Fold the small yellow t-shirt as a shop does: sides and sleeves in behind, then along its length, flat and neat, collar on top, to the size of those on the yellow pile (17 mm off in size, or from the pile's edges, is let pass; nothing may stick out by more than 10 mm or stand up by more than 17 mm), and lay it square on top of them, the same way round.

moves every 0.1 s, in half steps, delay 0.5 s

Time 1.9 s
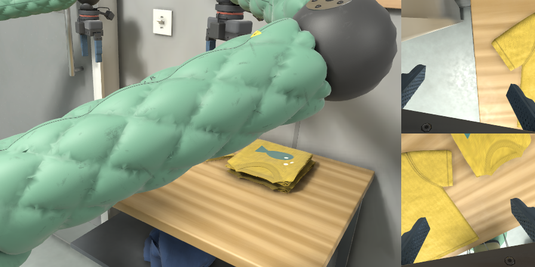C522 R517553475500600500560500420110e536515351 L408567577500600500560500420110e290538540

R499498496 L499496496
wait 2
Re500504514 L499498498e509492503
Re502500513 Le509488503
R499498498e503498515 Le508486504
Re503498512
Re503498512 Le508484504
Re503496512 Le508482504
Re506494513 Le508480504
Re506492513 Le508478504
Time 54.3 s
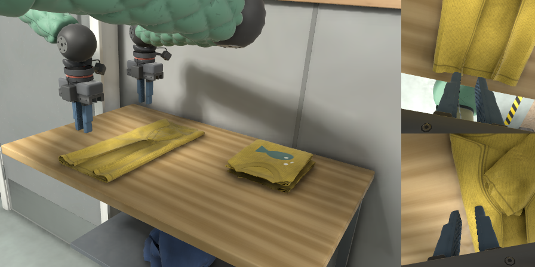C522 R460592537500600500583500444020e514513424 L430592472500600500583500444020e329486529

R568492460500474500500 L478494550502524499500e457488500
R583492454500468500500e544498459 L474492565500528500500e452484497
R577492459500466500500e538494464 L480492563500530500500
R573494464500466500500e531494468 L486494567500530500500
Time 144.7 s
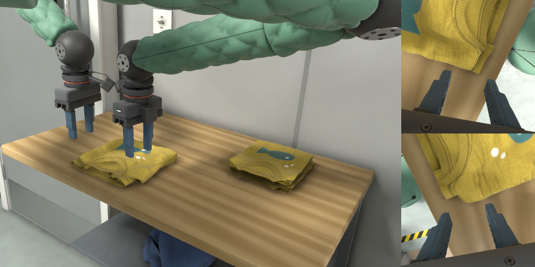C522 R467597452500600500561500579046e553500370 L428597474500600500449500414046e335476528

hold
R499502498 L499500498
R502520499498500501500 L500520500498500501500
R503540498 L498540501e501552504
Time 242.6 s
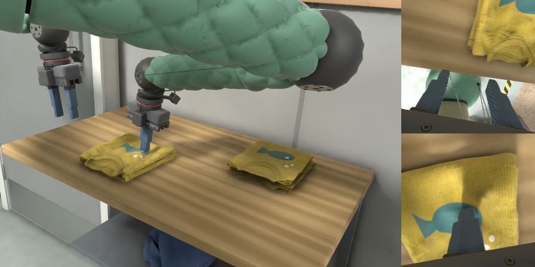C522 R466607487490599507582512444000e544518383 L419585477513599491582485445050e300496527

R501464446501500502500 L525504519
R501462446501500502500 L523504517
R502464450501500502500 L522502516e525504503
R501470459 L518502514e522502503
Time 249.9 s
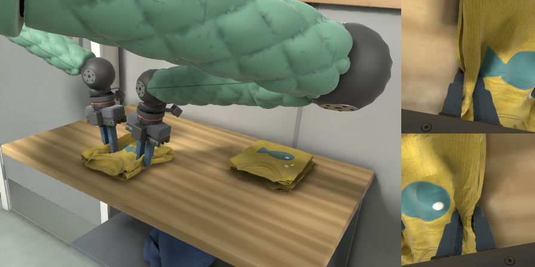C522 R467615475485598510581518445014e547524372 L443615491514598490581483445012e322512527

hold
hold
hold
hold
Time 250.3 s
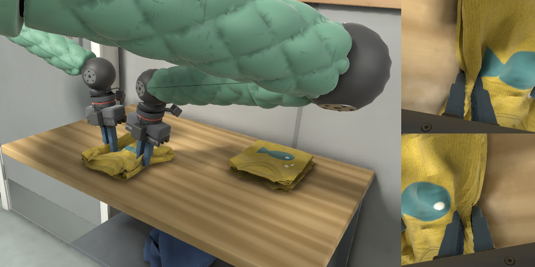C522 R467615475485598510581518445010e547524373 L443615491514598490581482445009e322512527

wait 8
R498494497 L499490498
R498486497 L499482498
R499478498 L499476498
R499474498500500500497e502488506 L499474498
R499470498e502486506 L499470498
R500468497e501490504 L499468498
R500468497e501490504 L500466497
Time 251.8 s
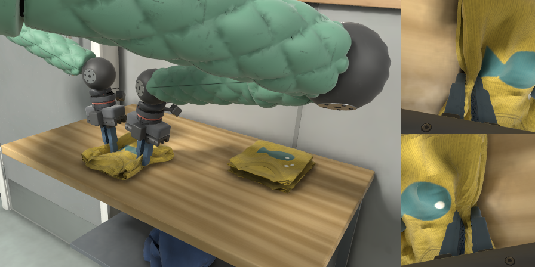C522 R466614475485598509582517445009e547524373 L443614491514598490581483445009e322511527

R499468498e502488503 L499468496
R499464498e500486507 L500464497
R500460497 L502462499
R502456499 L502456499e507480502
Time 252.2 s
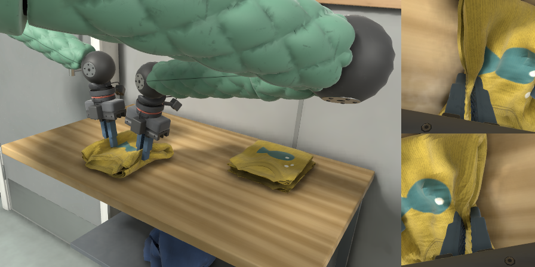C522 R466609475485598509581517445007e548521373 L443609491514598490581483445009e321509528

R504452499 L503452498e510476503
R506450498 L505448496
R506452495 L508450497
R508450497 L509452498
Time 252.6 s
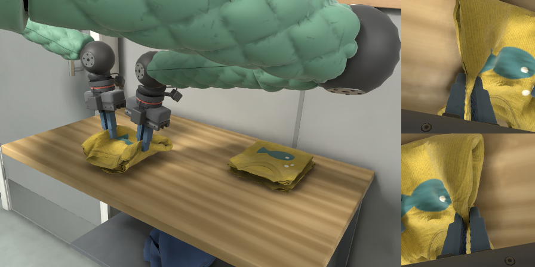C522 R467603475486598509581517445007e549517372 L443603491514598490581483445009e320505528

R509454498 L510454497
R512460499 L510460497
R512468496 L512468496
R518472497e504488495 L518474497
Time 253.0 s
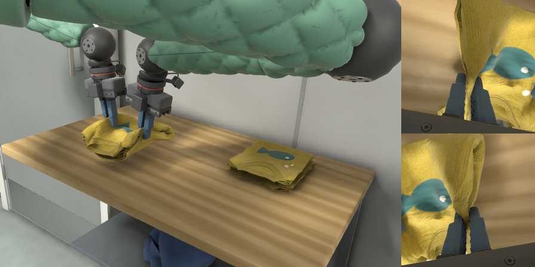C522 R468593475486599509582517445007e551513371 L444593491514598490581482445009e320500529

R525478496e505486491 L524478495
R536480495 L535478493
R547480492 L548480493e556492500
R555480493 L558480493e569494498
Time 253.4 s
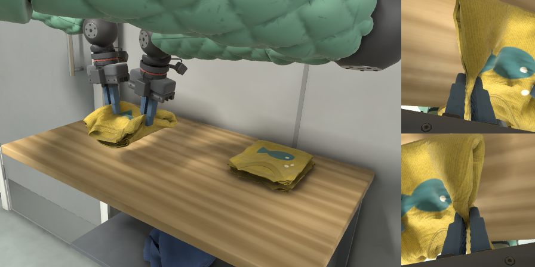C522 R470585474486599509582517445007e552509369 L446585491514598490581483445009e321497529

R565482493 L564482491
R570484492 L568484490
R571486491 L571486491
R574486491502500499500 L573486490502498499500
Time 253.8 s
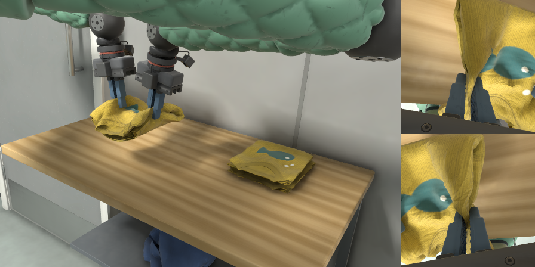C522 R476581474486599509582517445007e554506364 L452581490514598490581483445009e328495529

R575488493e506492472 L574490491e581506488
R572490492e506492478 L574490491e581506484
R571492494e504498482 L570492492e575510483
R571496494e502502483 L571494494e577514482
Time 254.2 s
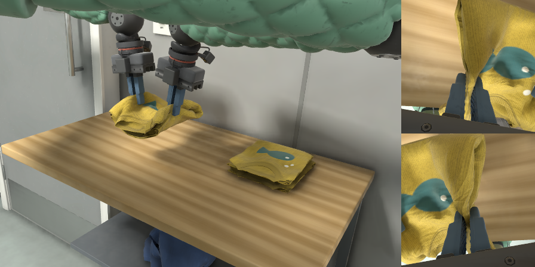C522 R490578473485598509581517445007e557503356 L466578489514598490581483445009e342494528

R571496494 L571496494e579516478
R574496494500498500500 L574498494e583516474
R581496494 L578498493e584516471
R585498493 L584496494e592518465
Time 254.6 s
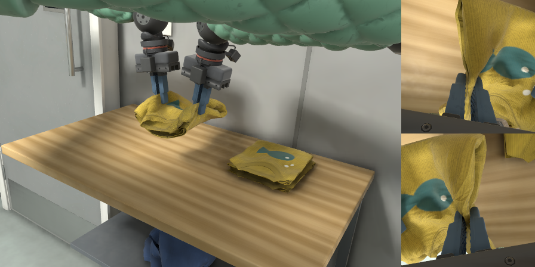C522 R506576471486598510582518445007e558501348 L482576487514599491582483445009e357494525

R584496494 L585496493500498500500e589520462
R582496495 L582496492e591522458
R579498495 L576498494e586522457
R575494496 L573494497e578516458
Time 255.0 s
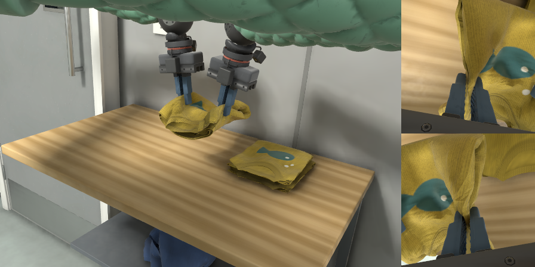C522 R522576470485598510582518446007e559501342 L498576486514599491582483445009e372495521

R565496496 L565496496e571518458
R558496496 L558494496e567520459
R549494498 L549494498e556518462
R536498498 L537500499e549520465
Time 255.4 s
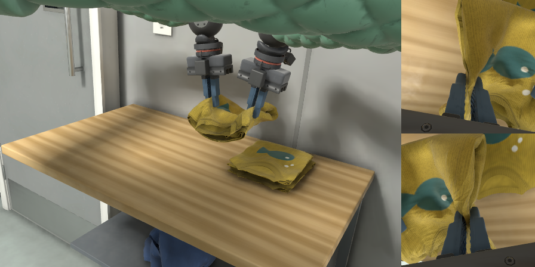C522 R540576469485598510582518446007e560499338 L516576484513599490582483446009e388497514

R530496500 L530498500e546518468
R526500501 L526500498e541518468
R524502499 L524502499
R521502501 L523502500
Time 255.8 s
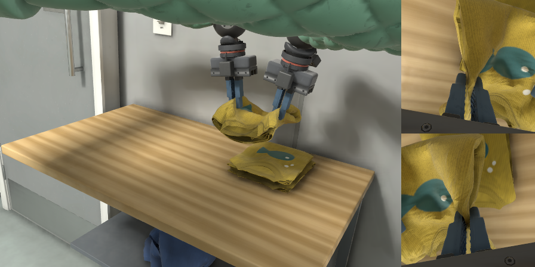C522 R554576468485598510582518446007e560500337 L530576484514599490582483446009e399498508

R518504501 L517504499
R513504500 L513504500
R507502500 L508502501
R503500500 L501500502
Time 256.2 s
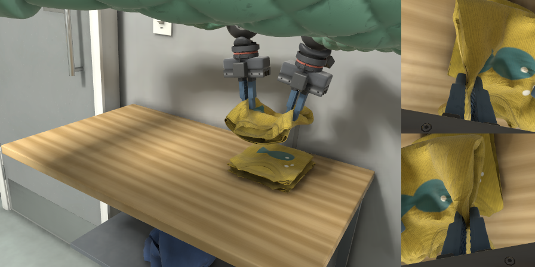C522 R561577468485598510582518446007e560500337 L537577484514599490582483446009e404499503

hold
hold
hold
hold
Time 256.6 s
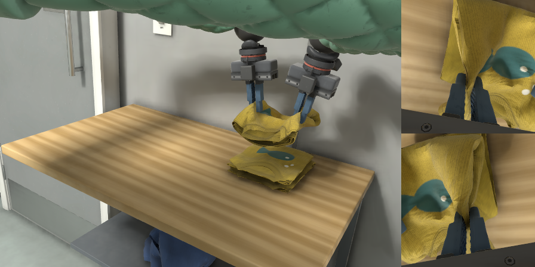C522 R565578468485598510582518446007e560501338 L541578484514599490582483446009e408501501

hold
hold
R494496499 L494494499
hold
